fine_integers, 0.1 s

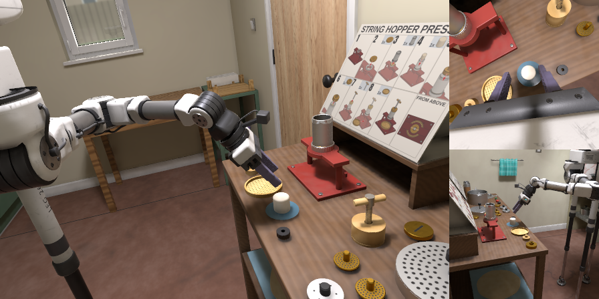R 689 159 107, 59 -4 -81, -9 -100 -2, 58. Base. Camera 593 -474 467, -2 92 -40, 99 -5 -15
68902,15909,10744,29786,-1534,9666,5778,0,0,0

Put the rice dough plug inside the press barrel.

68736,15170,9275,30185,3657,11300,5777,-5,-3,1
